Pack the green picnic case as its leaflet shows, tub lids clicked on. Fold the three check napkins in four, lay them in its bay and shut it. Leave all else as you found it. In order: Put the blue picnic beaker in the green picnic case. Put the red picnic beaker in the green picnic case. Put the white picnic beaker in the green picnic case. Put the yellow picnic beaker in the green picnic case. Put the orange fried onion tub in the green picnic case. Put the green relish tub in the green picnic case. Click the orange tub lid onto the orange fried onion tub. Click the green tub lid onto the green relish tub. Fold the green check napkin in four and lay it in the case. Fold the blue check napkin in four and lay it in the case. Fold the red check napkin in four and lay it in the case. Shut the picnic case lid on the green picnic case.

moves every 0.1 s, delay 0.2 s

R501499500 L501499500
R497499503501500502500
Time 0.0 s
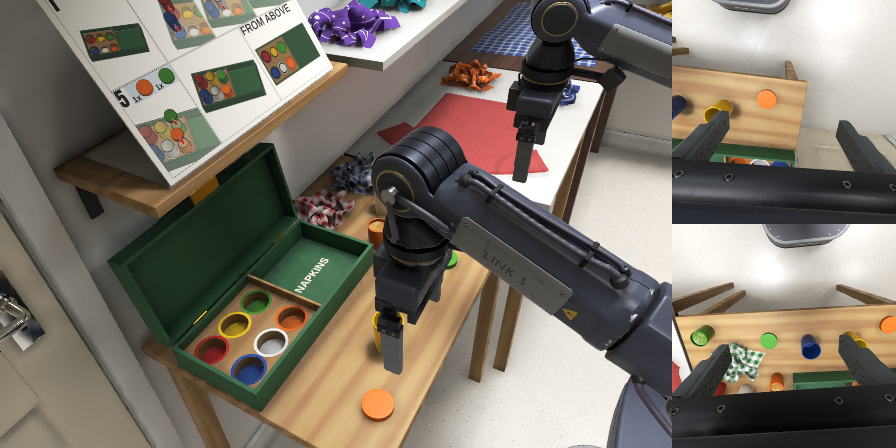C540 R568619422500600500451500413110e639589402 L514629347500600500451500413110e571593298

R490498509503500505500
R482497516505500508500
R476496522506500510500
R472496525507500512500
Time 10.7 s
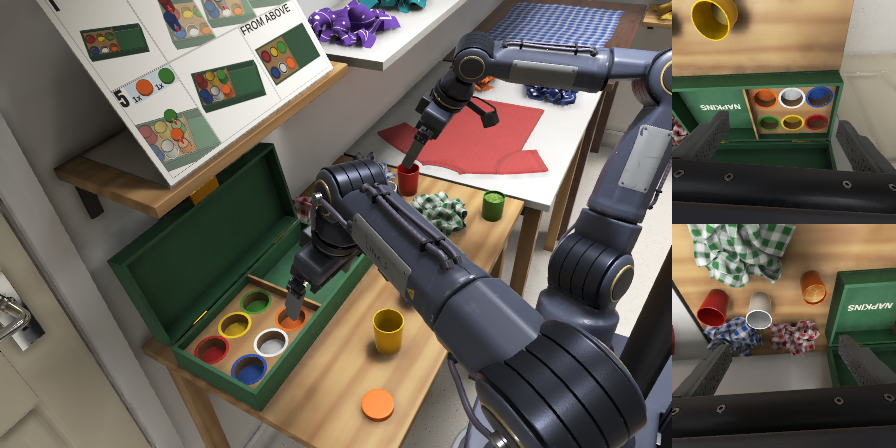C540 R531645476463591520451500413110e628598443 L482646381473594521437500422110e534591299

R502518525501501501491 L526518524502510501491
R502520527501502501500 L529520526503511501500
R501520527501502501494 L529520527503511501487
R501520526 L529520527502511501500
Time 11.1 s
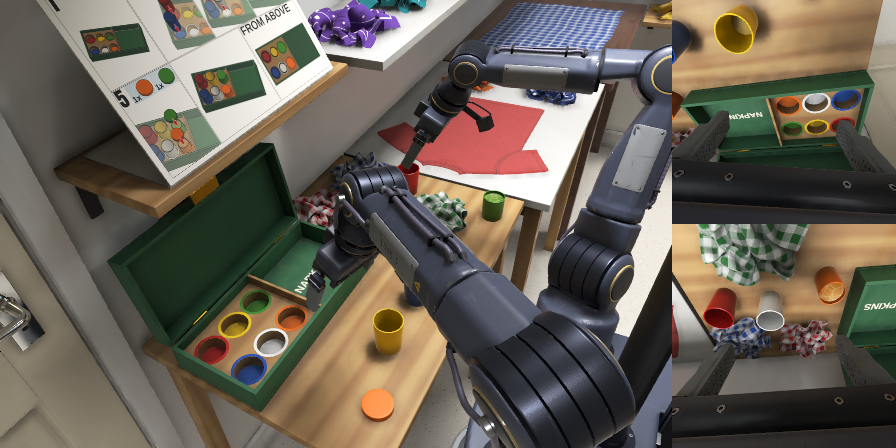C540 R531652485463590521450500413101e625597441 L491652390475593526428500431106e533591301

R502519527501501501496 L529520526502511501496
R502519528501502501500 L529520526503511501500
R502520528501502501497 L530520527503511501497
R501520527501502501500 L529520526503511501500
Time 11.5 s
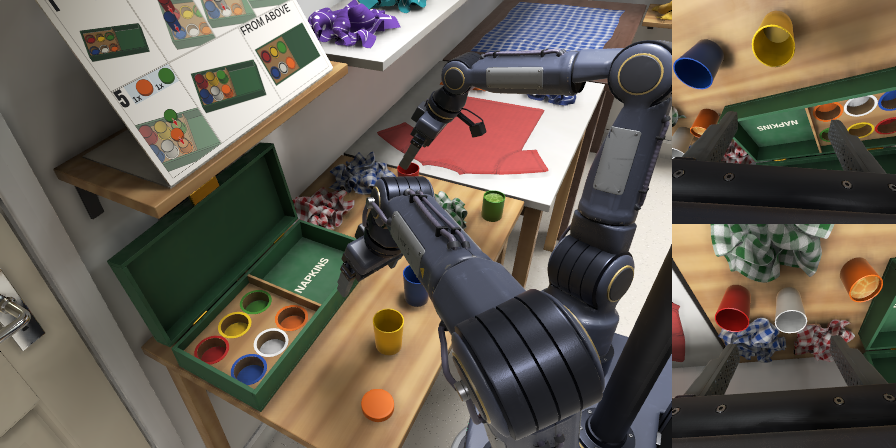C540 R531661497462590523448500414093e612591433 L502661402478592533418501443093e531590307

R502520527501502501496 L530519526503511501496
R502520528 L530520526503512502500
R502519527501501501497 L529519526502511501497
R502518524501501501500 L526518524502510501500
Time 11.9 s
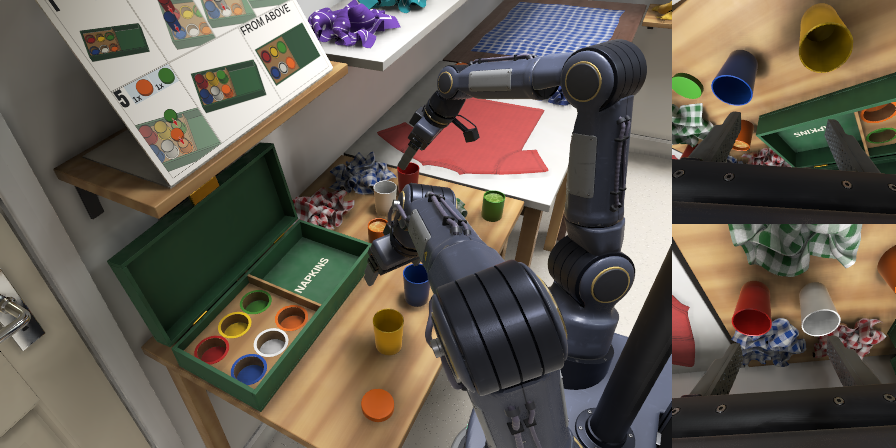C540 R531670509462589525446500416086e594590431 L514670414482590540410501456086e527590316

R502515521501502501500 L523515521502509501500
R501512516 L518512515502507501500
R500507510 L512507510502504500500
R501503504 L506503504501502500500
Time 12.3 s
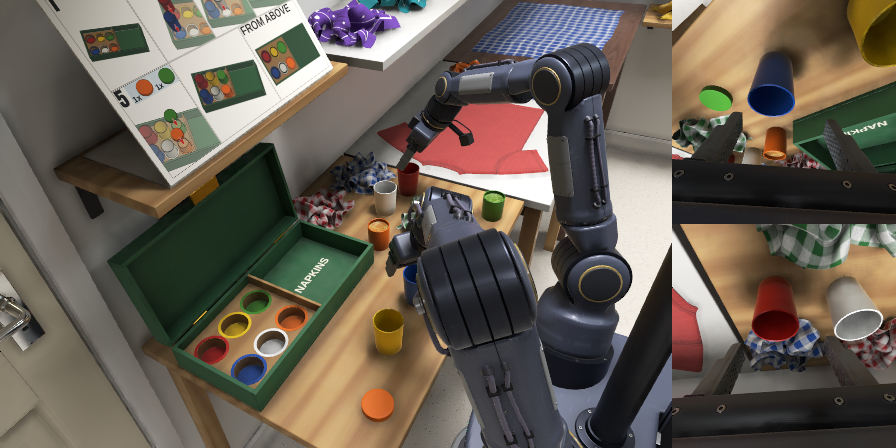C540 R531678520461588526444500417083e583594439 L524678425486589544404500471083e525591329

L503501501
hold
hold
hold
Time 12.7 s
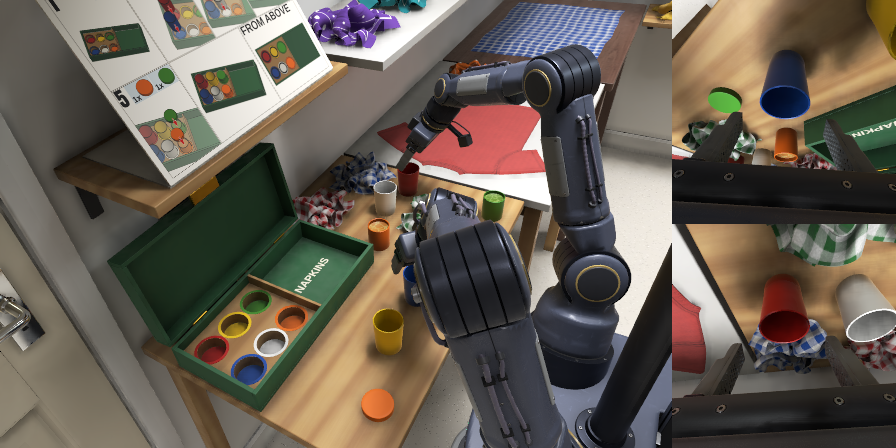C540 R531679521461588526444500417083e582594440 L526679427487588545404500472083e525591331

hold
R499503500500500501497 L500503500500500500497
R498508500500500501496 L499508501500500500496
R497514501 L499514502
R497516501 L499517503
R497518501 L499520503
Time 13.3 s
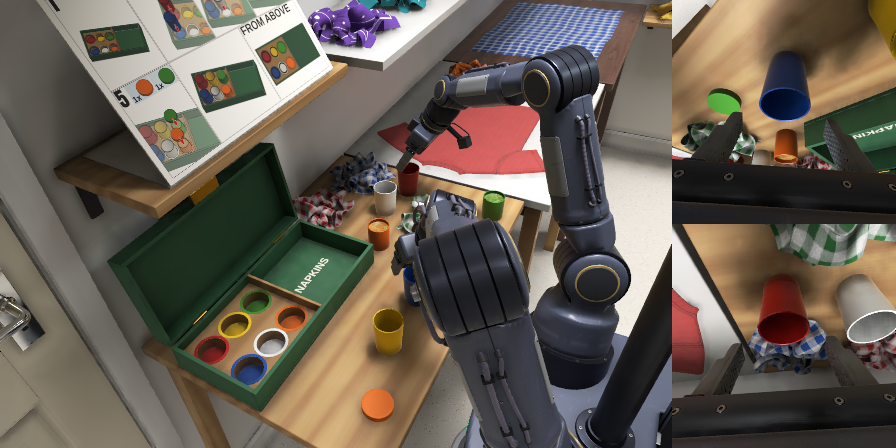C540 R530681521461588526444500417083e582595441 L525680427487588545404500472083e525591332

R497517502500500500497 L499519503
R497514501 L500514502
R498509501 L500510502500500500497
R499504500
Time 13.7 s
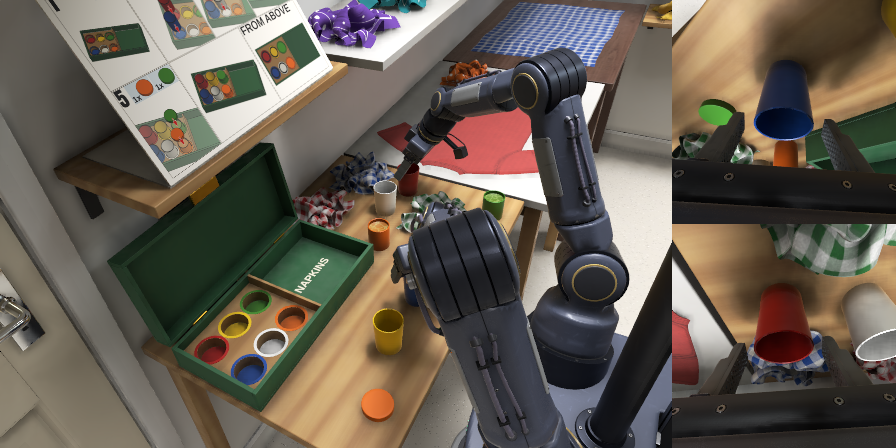C540 R529689522461588526444499417076e578598445 L525689429487588545404500472079e524593339

R500500499
hold
hold
R500499499500500500497 L500500499501500500497
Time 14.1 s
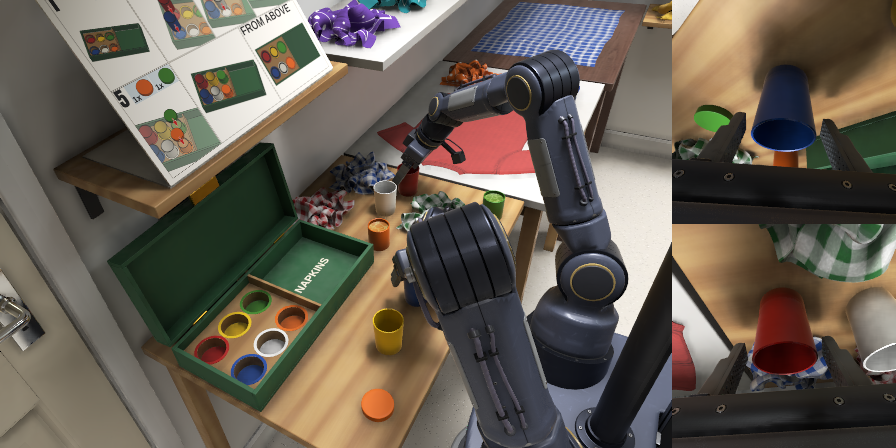C540 R528691523461588526444500417076e577598446 L525691429487588545404500472076e524593340

hold
L500499499500500500497
hold
L500500499500500500497
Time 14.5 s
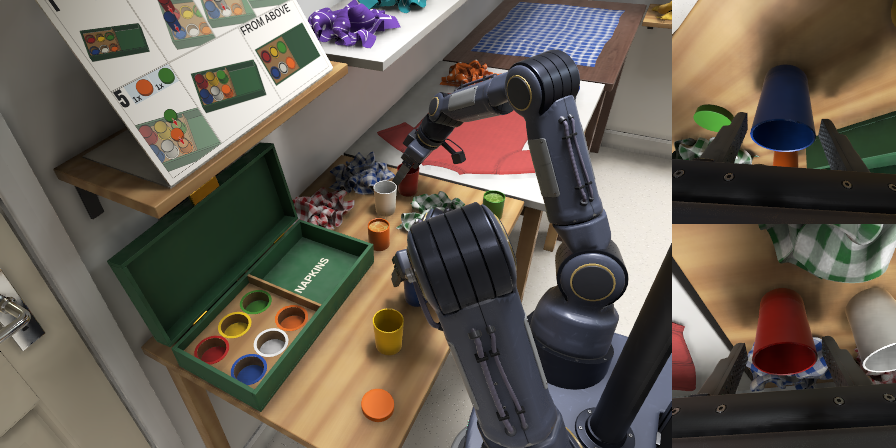C540 R528691523461588526444499417076e577598446 L525691429487588545404500472073e525593340

R500498499501500500497
L501499498500500500497
R500499499500500500497 L501499498
L501499499500500500497
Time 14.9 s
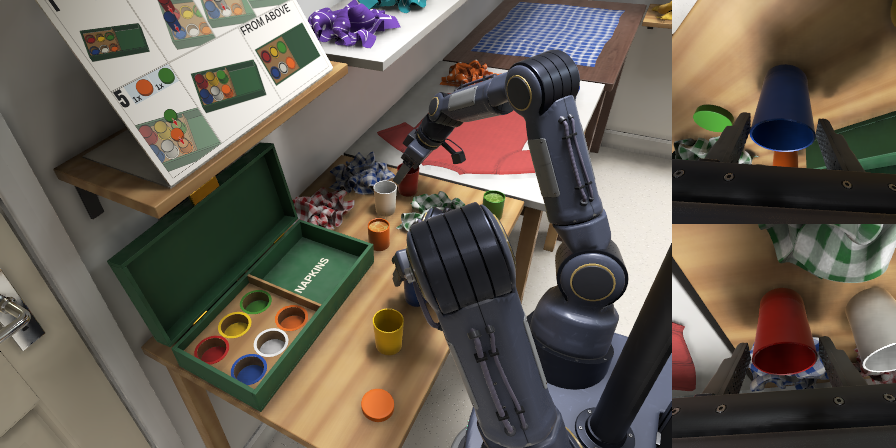C540 R528691523461588526444500417070e577598445 L525691429487588545404500472064e524593340

R500499499500500500497
L500499499500500500497
R501499498500500500497
L500499499501500500497
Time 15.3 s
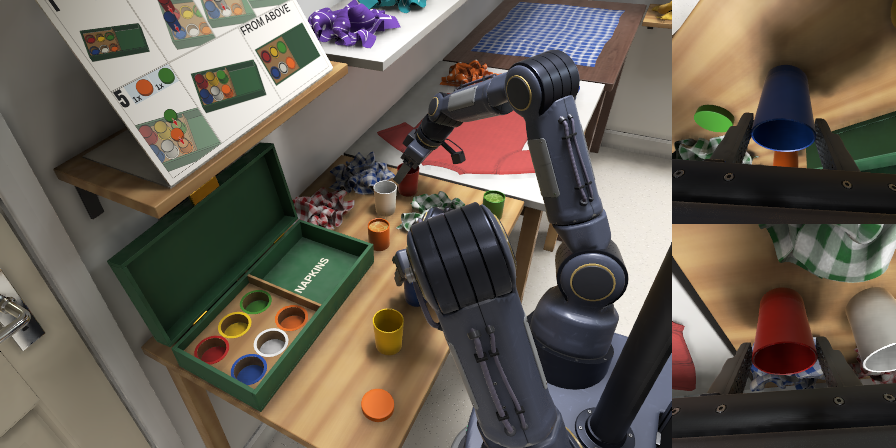C540 R528691523461588526444500417064e577598446 L525691429487588545404500472061e524593340

R500499499500500500497
R500498499 L500500499500500500497
R500498499500500500497
hold
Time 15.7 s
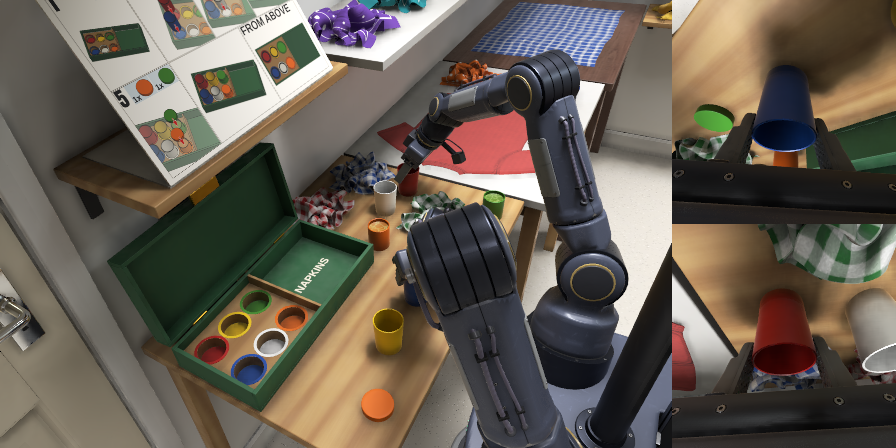C540 R528691522461588526444500417058e577598445 L525691429487588545404500472056e525593340

R500499499500500500497
hold
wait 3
L499489499
L498477500
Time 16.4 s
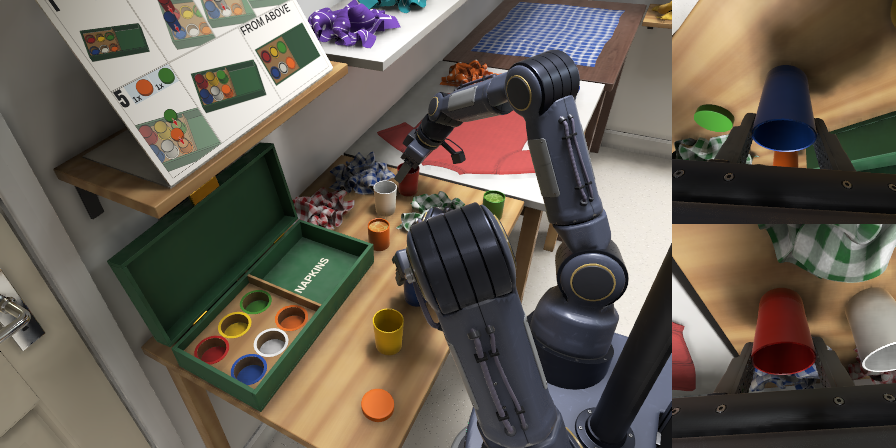C540 R528691523461588526444500417055e577598445 L525691429487588545404500472056e524593340

L497463502
L495458501
L487459496
L477466490
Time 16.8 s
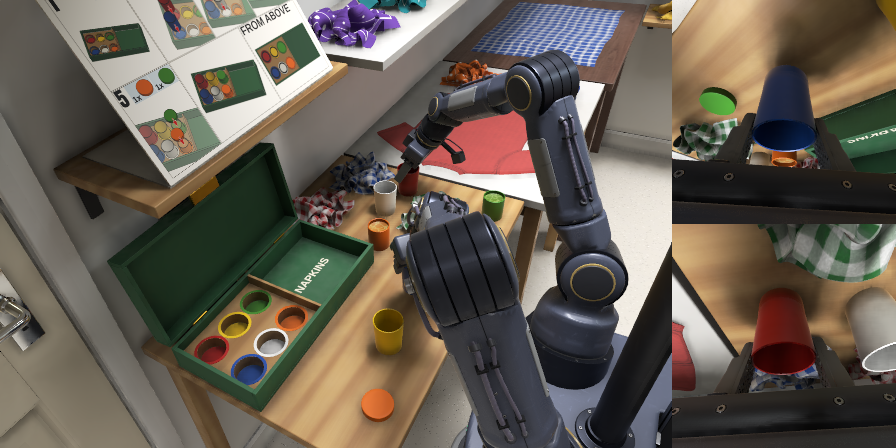C540 R528691523461588526444500417055e577598445 L524681430487588545404500472056e524592335

L467481483500499500500
L461493479
L458500476500499500500
L459501476500498500500
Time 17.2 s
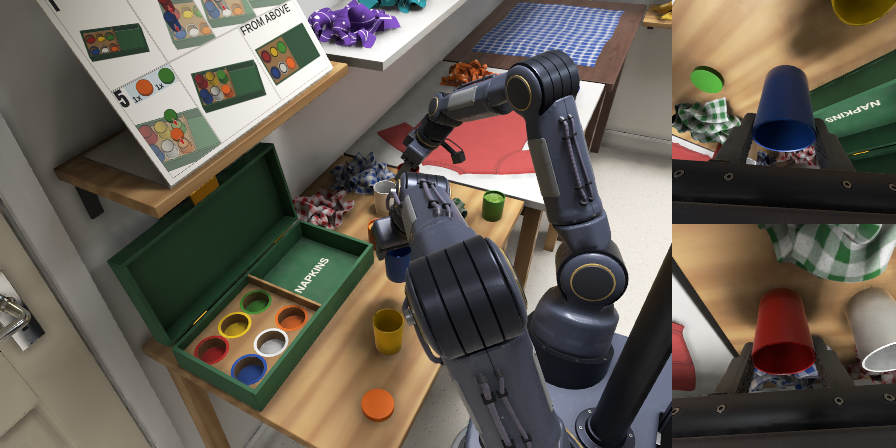C540 R528691522461588526444499417055e577598446 L513669425487588545404500472056e523591326

L459501476
L458501476500498501500
L458501476
L459501476
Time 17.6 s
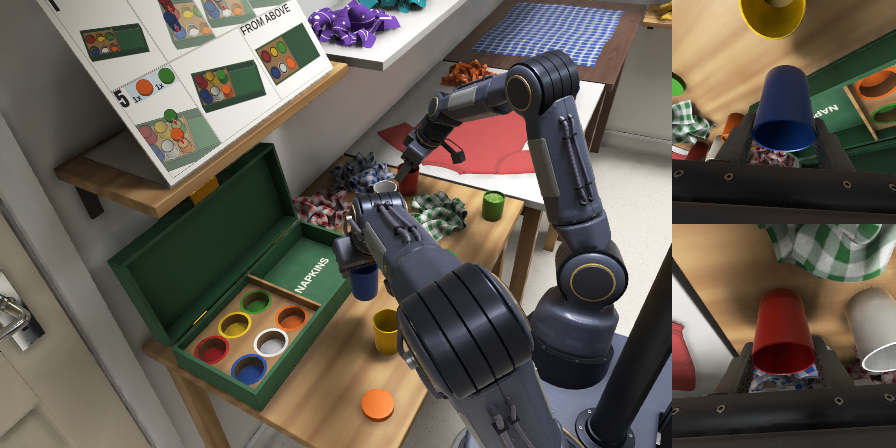C540 R528691522461588526444499417055e577598446 L496670415486588545405500470056e521592317

L458500476500499500500
L459500476500498500500
L459501476
L460501477500498501500
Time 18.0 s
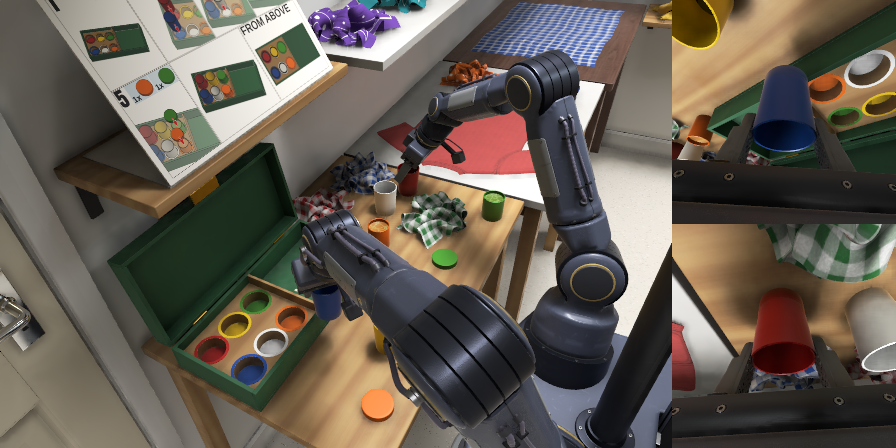C540 R528691522461588526444499417055e577598446 L479670404485588545405500468056e520593312

L459501476
L458500476500498500500
L459501477
L460503478
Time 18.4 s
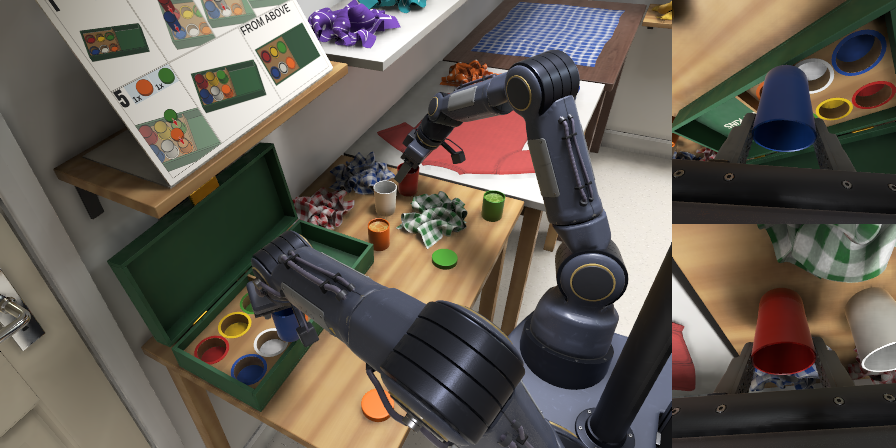C540 R528691522461588526444500417055e577598446 L462671394484588544406500466056e517595309

L467511481500499501500
L476518488
L485520493
L492516496
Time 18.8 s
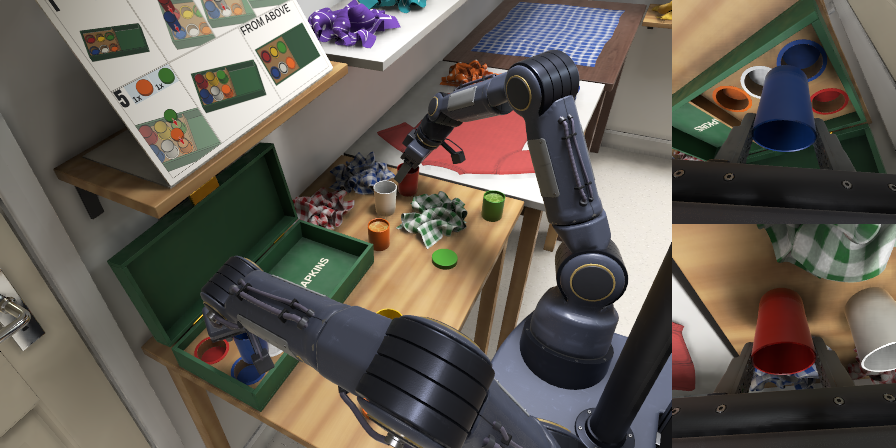C540 R528691522461588526444500417055e577598445 L447674385483588544406500465056e512597308

L498509498
hold
hold
hold
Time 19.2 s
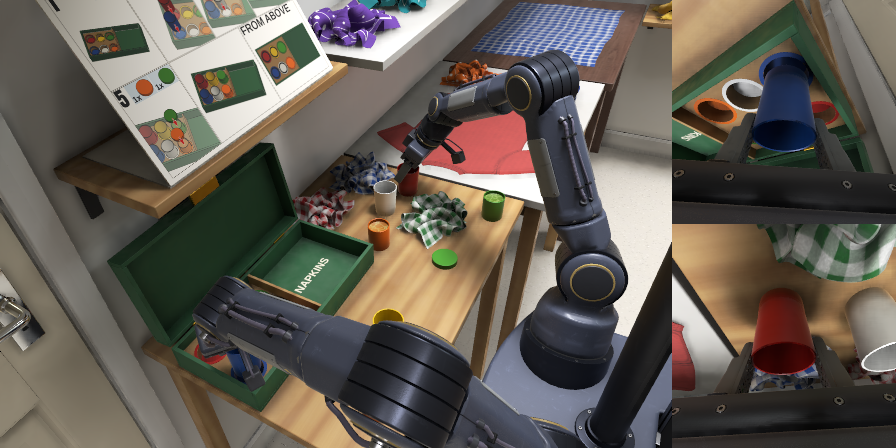C540 R528691522461588526444500417055e577598445 L444680384483588544406499465056e508599309

L501500500
L501502500
L501504500
L501505500
L501506499
L501506499
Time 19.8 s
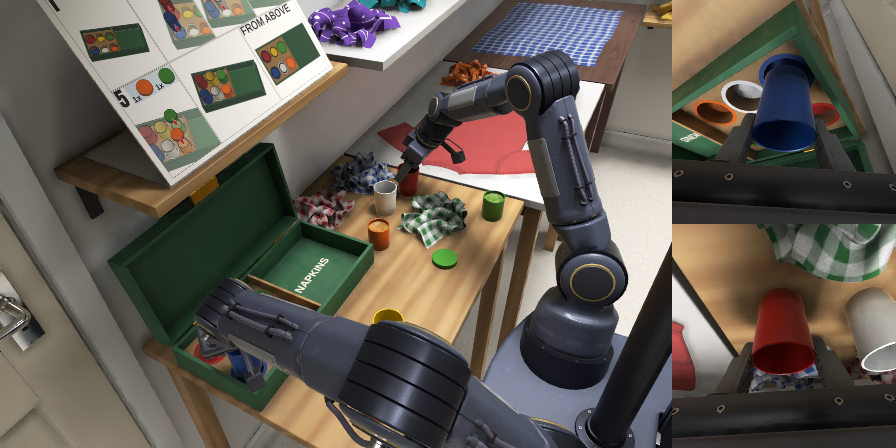C540 R528691522461588526444500417055e577598445 L444681384483588544406499465056e508600309

L501505499
L500505500
L500505500
L501505499
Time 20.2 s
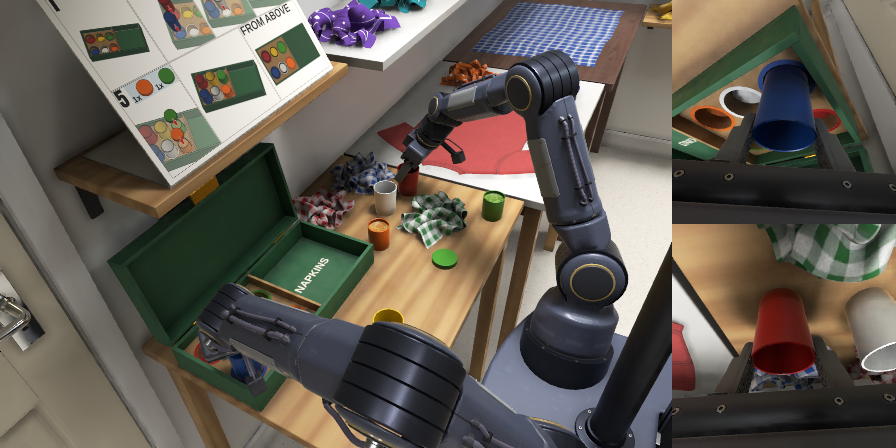C540 R528691522461588526444500417055e577598445 L444684384483588544406499465056e507600309

L501505499
L501505500
L501505500
L501505499
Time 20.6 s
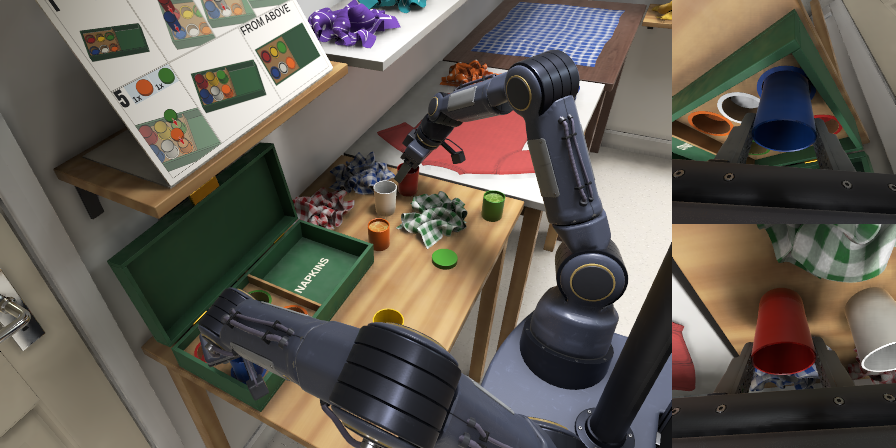C540 R528691522461588526444500417055e577598445 L444686384483588544406499465056e505601310

L501505499
L501505500
L501505500
L501504499
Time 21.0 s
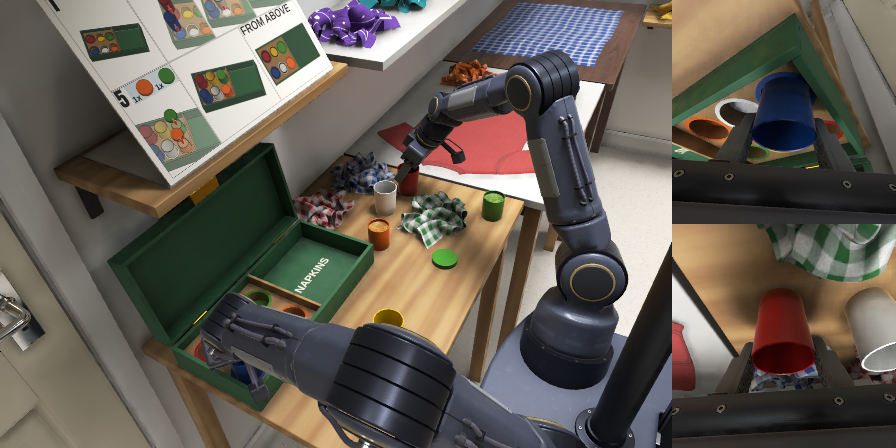C540 R528691522461588526444500417055e577598445 L444689384483588544406499465056e505601310

L501499499
hold
hold
hold
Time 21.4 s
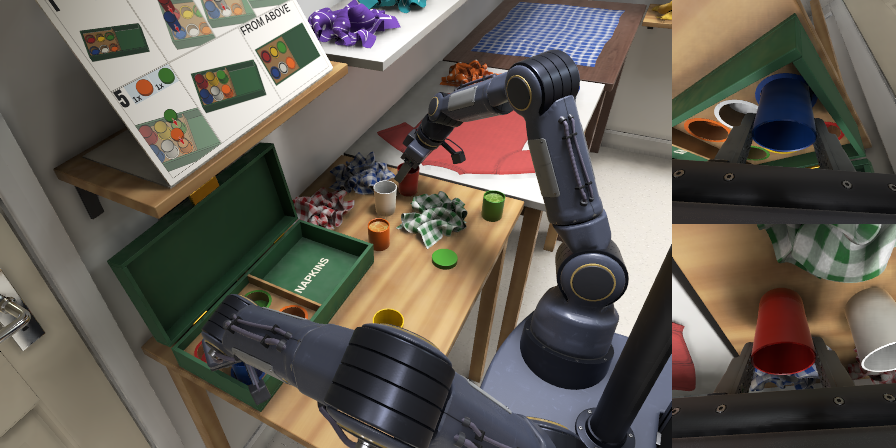C540 R528691522461588526444500417055e577598446 L444689384483588544406499465056e505601310

hold
hold
L500499499500500500516
hold
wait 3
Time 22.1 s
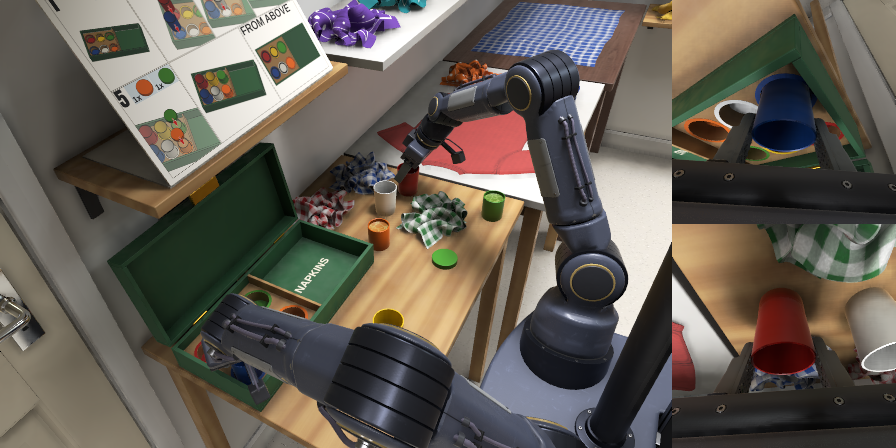C540 R528691522461588526444500417055e577598445 L444689384483588544406499465071e505601310

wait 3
L502491498
L503481496
L507471493
L512468490500501500503
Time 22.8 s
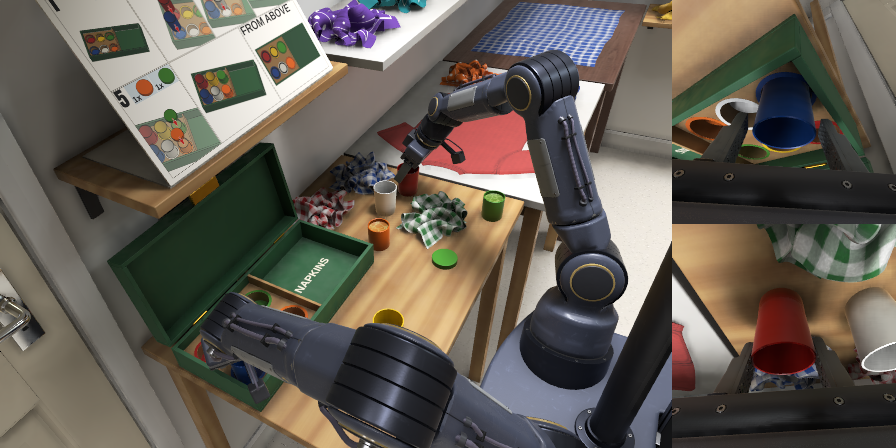C540 R528691522461588526444500417055e577598445 L444687384483588544406499465072e505601310

L522474488500503499500
L532483486500505499504
L538490484500505500500
L538492485500505500504
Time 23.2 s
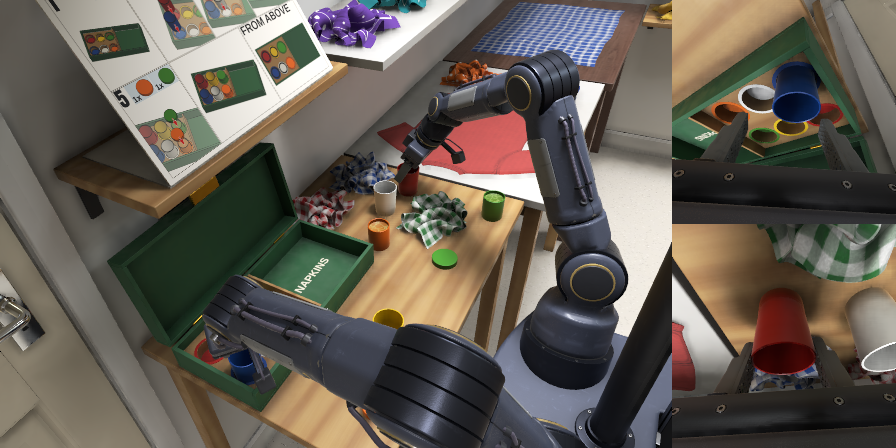C540 R528691522461588526444500417055e577598445 L451676380485588544406500467072e513597305

L538493485500506499500
L538493484500506499500
L534494486500505500500
L530494488500504500500
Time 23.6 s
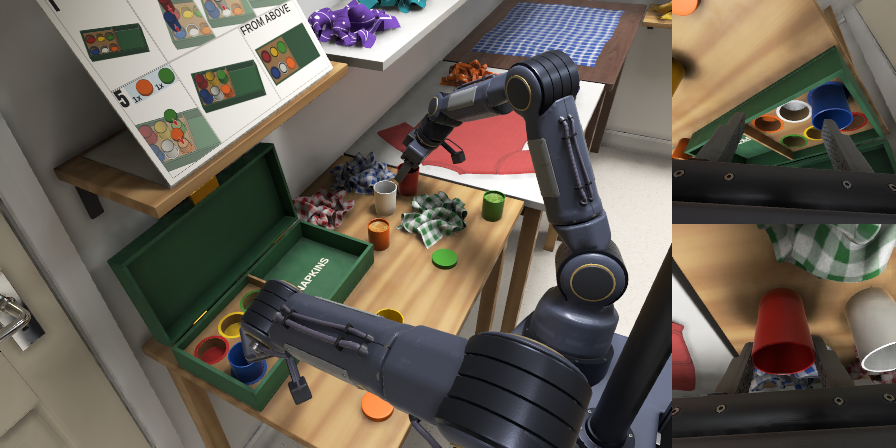C540 R528691522461588526444500417055e577598445 L467673374488588545403500475078e527593299

L522495491500503499500
L515497494500502499500
L509499496
L503499498500501500500
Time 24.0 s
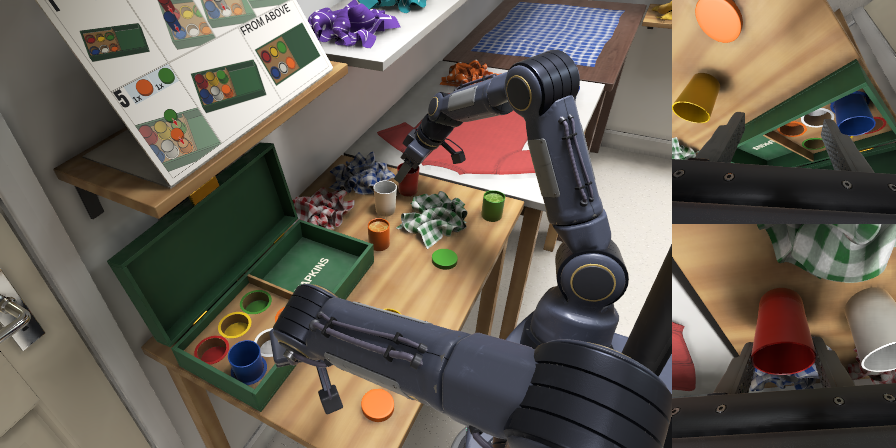C540 R528691522461588526444500417055e577598446 L479671370491588546402500480078e540591295

L501499499
hold
R501497499
R503489498
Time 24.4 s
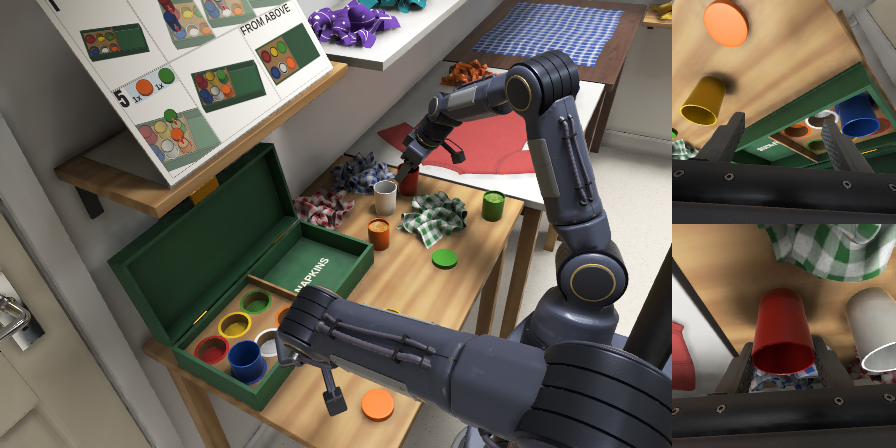C540 R528691522461588526444500417055e577598446 L480670370491588546402500481078e540591295

R506479495
R508469489500499500500
R508465481500498500500
R506471470500495500500
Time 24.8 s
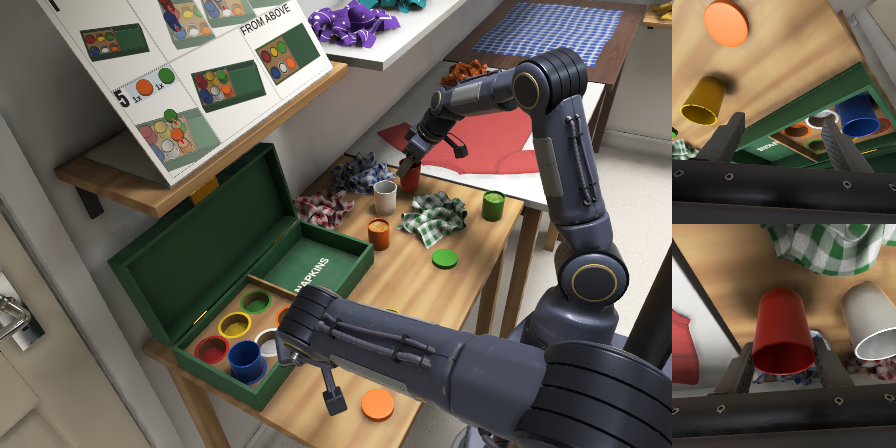C540 R530684520461588526445499417055e582595442 L480670370491588546402501481078e540591295

R503479460500492500500
R499487455500490500500
R496489453500490500500
R489492455500491500500
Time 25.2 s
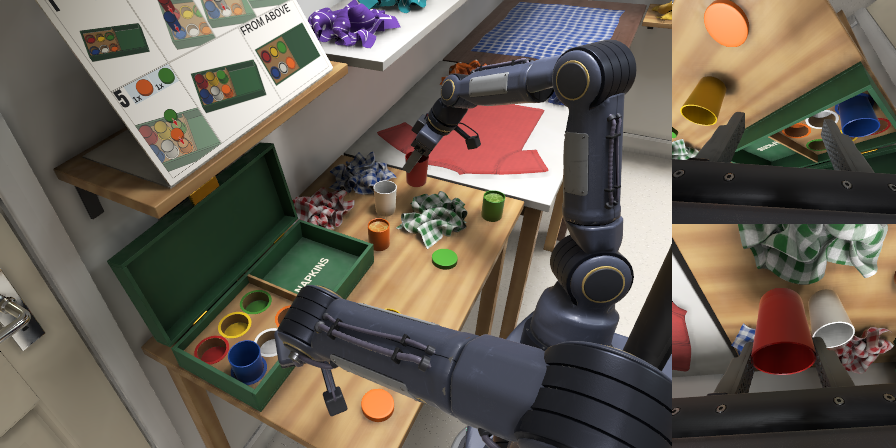C540 R532675508459588523451500413055e593591436 L480670370491588546402501481078e540591295

R482494458500491500500
R475496460500492500500
R471498462500492500500
R469499463500492500500e486497493
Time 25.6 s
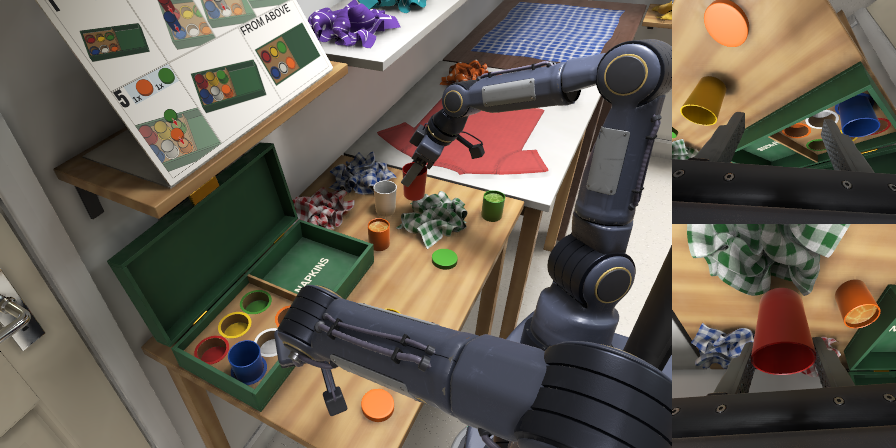C540 R526672488456588517465500407055e608590433 L480670370491588546402501481078e540591295

R469499463500492500500
R470499464500492500500
R470499464499492500500
R469499464499492500500
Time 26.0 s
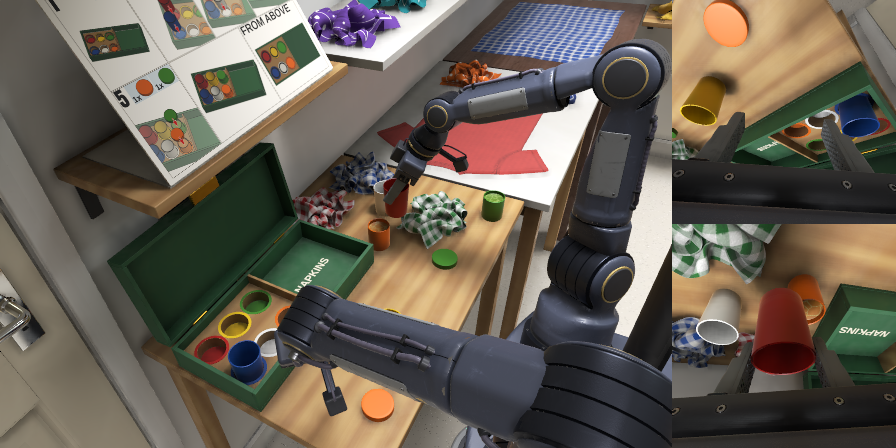C540 R515672474455588513474500403055e604589431 L480670370491588546402501481078e540591295

R469499464500492500500
R469499464500492501500
R469499465500493501500
R469499466500493500500
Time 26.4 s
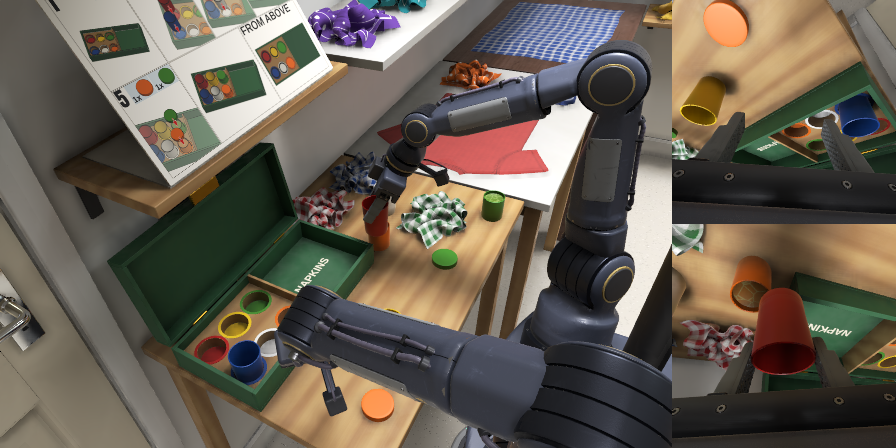C540 R501672457454588506487500401055e594588425 L480670370491588546402500481078e540591295

R468499467500493500500
R465499469500492501500e470503487
R463500471500493501500
R463500472500493500500
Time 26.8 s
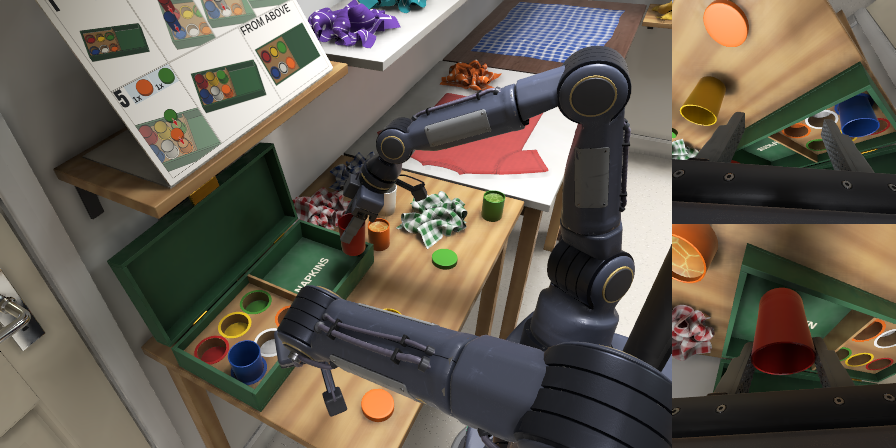C540 R489672445453588502495500400055e587588422 L480670370491588546402500481078e540591295

R464500472500493500500
R463500472500493501500
R463500473500493501500
R462499472499493500500
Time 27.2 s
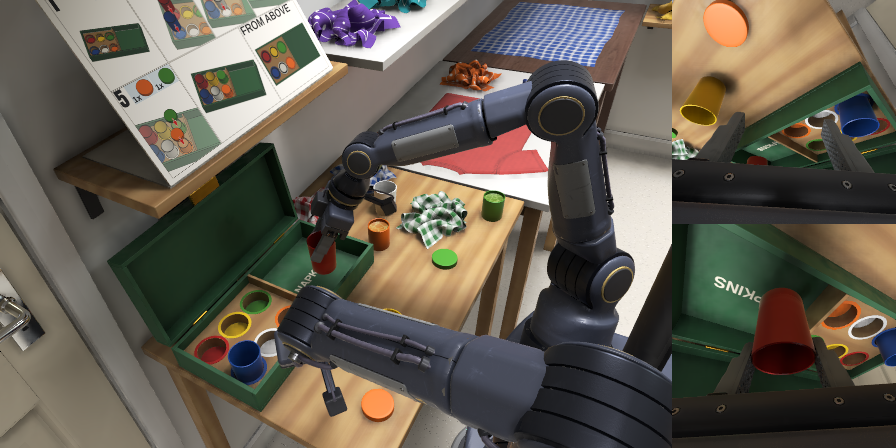C540 R474672432454589498505500400055e573591416 L480670370491588546402500481078e540591295

R463499472500493500500
R464500472500494501500
R464500473500494501500
R464500473500493501500
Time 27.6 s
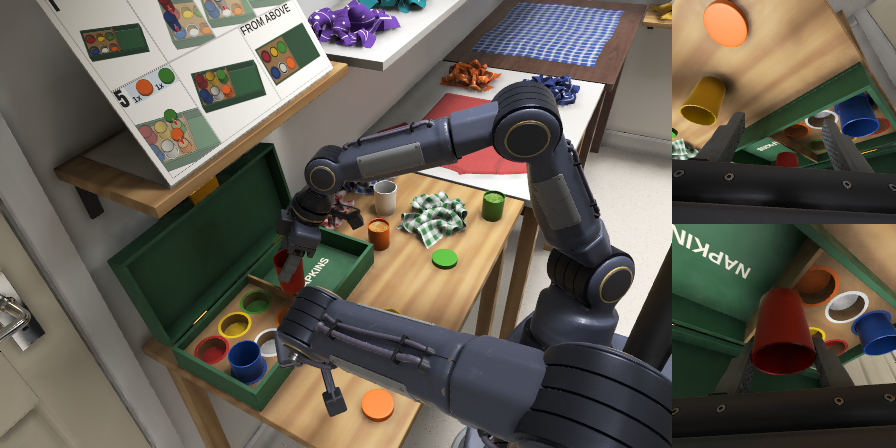C540 R456672418454588493516500401055e558598411 L480670370491588546402500481078e540591295

R464499473500493500500e468523489
R463499472500493500500
R462500472500493501500
R463500473500493501500
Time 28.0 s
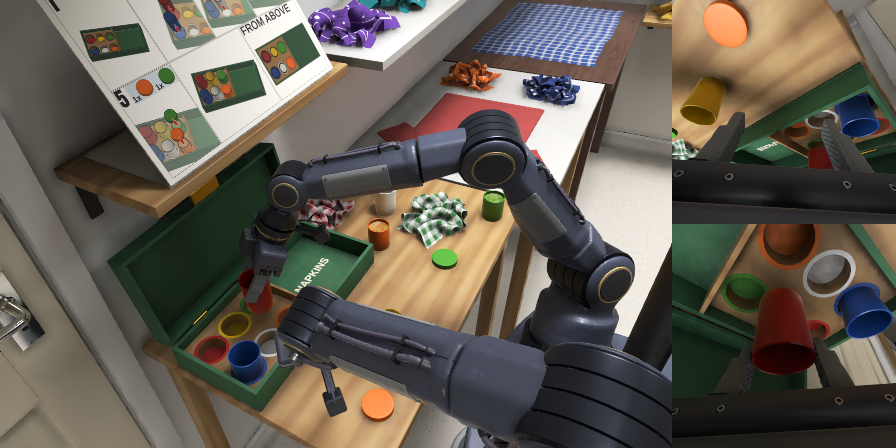C540 R441673406455589488526500403055e545607406 L480670370491588546402500481078e541591295

R465501474499494501500
R470506477499495501500
R477512483500496501500
R486515489
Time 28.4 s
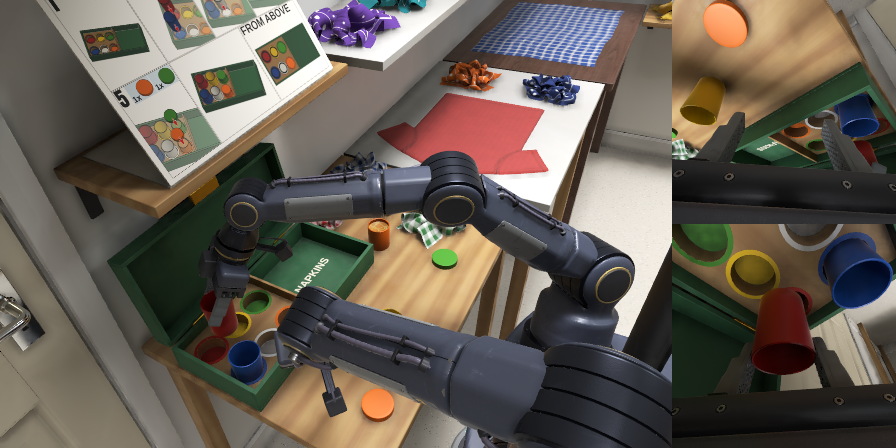C540 R429674396456589484533500406055e534618404 L480670370491588546402501481078e541591295

R494513495
R499508499
hold
hold
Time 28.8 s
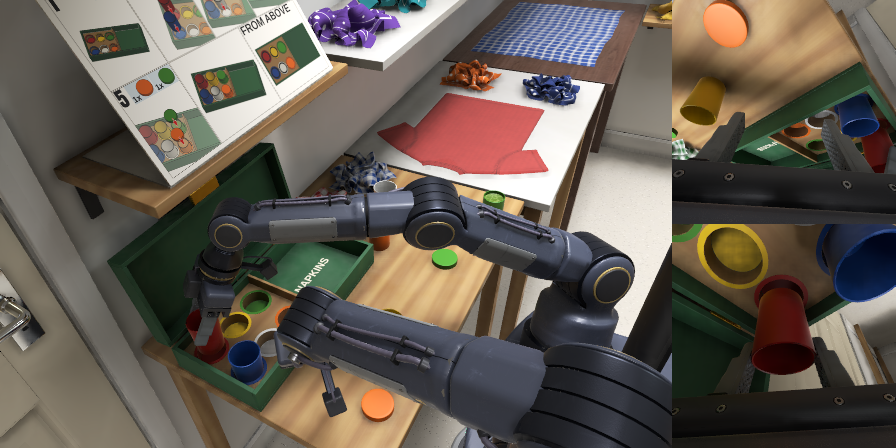C540 R423680392456588483536500407055e527628403 L480670370491588546402501481078e541591295

R501498500
hold
hold
R502501500
R502503500
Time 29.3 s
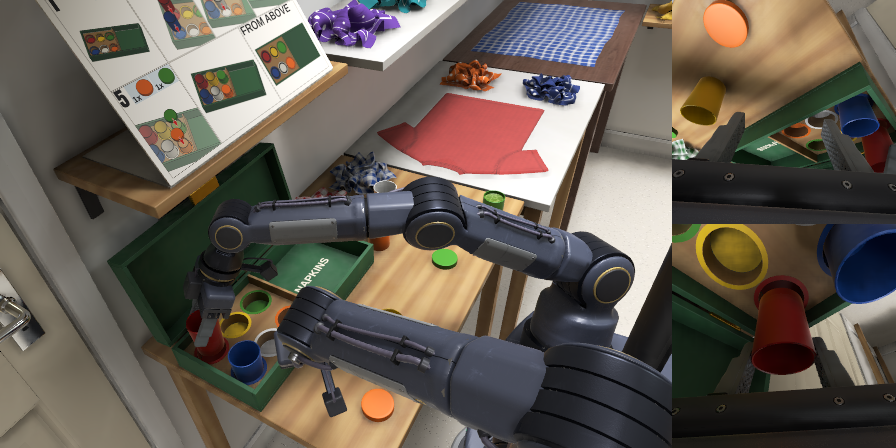C540 R423680392456588483536500407055e527628403 L480670370491588546402501481078e541591295

R501505500
R501505500
R501506501
R502504500
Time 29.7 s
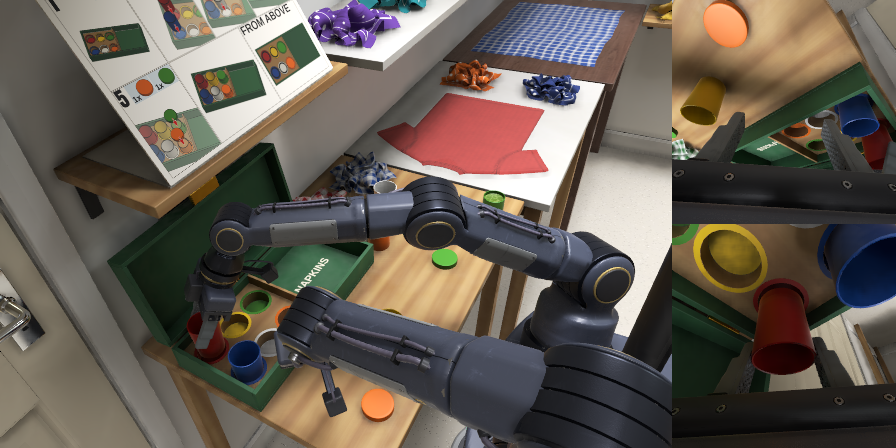C540 R423682392456588483536500407055e527628403 L480670370491588546402501481078e541591295

R502505500
R501504500
R501505501
R501505501
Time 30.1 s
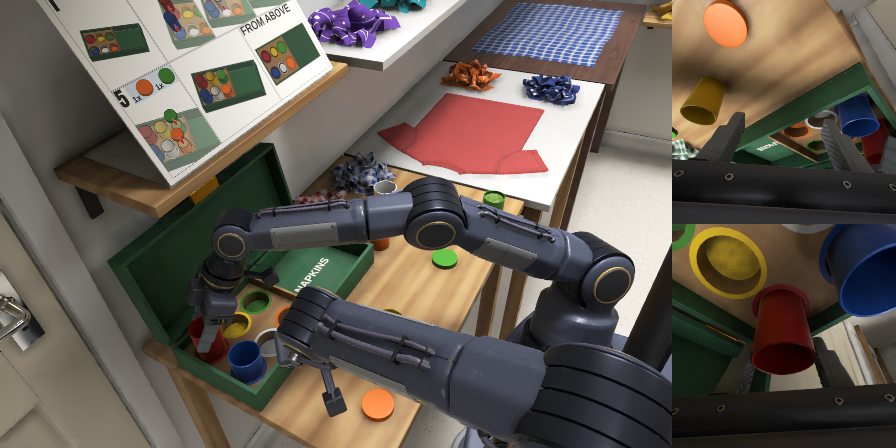C540 R423685392456588483536500407055e527628402 L480670370491588546402501481078e541591295

R502505500
R501505500
R501505500
R501505501
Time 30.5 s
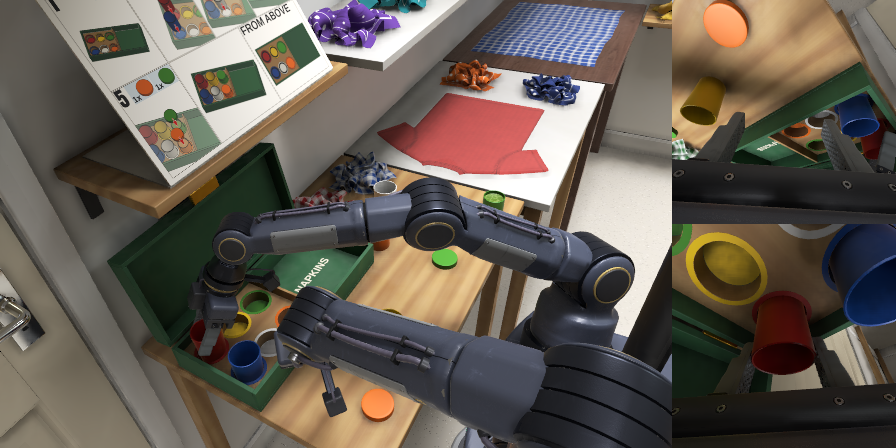C540 R423687392456588483536500407055e527629402 L480670370491588546402501481078e541591295

R502505501
R502504500
R501502500
R501502500
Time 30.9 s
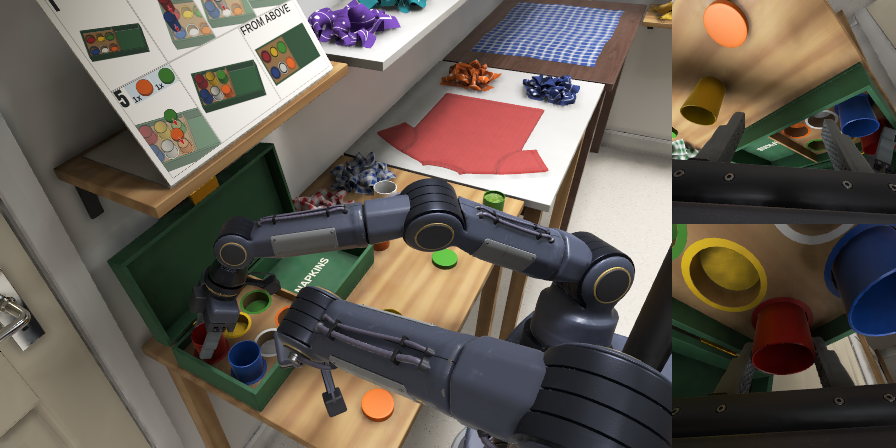C540 R423689392456588483536500407055e527629403 L480670370491588546402501481078e541591295

R501499500
hold
hold
hold
hold
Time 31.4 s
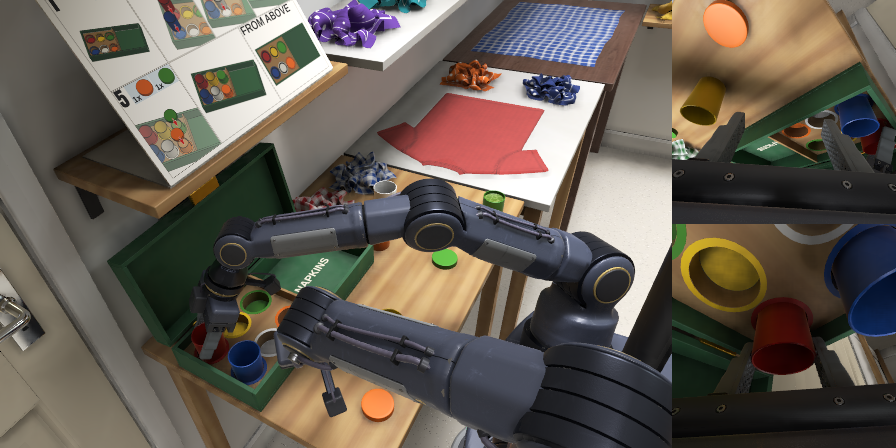C540 R423689392456588483536500407055e527629403 L480670370491588546402501481078e540591295

hold
R501499500500500500514
hold
hold
R502499501
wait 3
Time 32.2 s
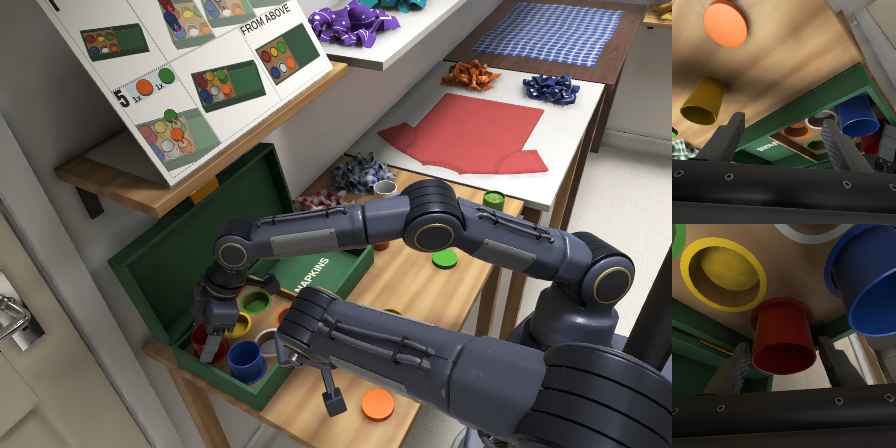C540 R423689392456588483536500407069e527629402 L480670370491588546402501481078e541591295

R501499500
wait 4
R502499501
hold
hold
hold
